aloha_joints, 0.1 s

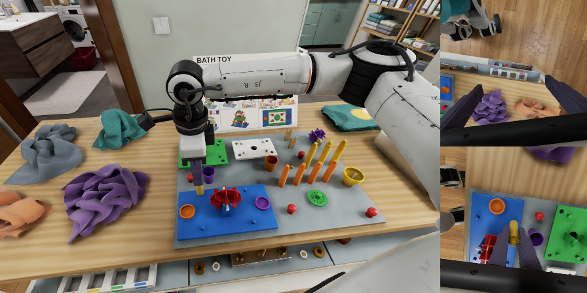R joints 94 30 -95 98 -87 86 -6, 461 -112 112, 0 0 -100, 96 -29 0, 17. L joints 142 67 -103 110 -58 115 -131, 330 329 355, 0 0 -100, 0 100 0, 128. Torso joints 385. Base. Head -24 43. Camera 146 -34 519, 67 -30 -68, -41 -91 0
[2.475, 1.166, -1.797, 1.926, -1.004, 2.007, -2.294, 1.00, 1.648, 0.530, -1.666, 1.711, -1.514, 1.504, -0.099, 0.14, 0.385, 0.000, 0.000, 0.000, -0.421, 0.750]

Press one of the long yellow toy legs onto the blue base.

[2.473, 1.164, -1.798, 1.924, -1.005, 2.006, -2.295, 1.00, 1.632, 0.528, -1.676, 1.708, -1.529, 1.490, -0.100, 0.00, 0.385, 0.000, 0.000, 0.000, -0.424, 0.750]
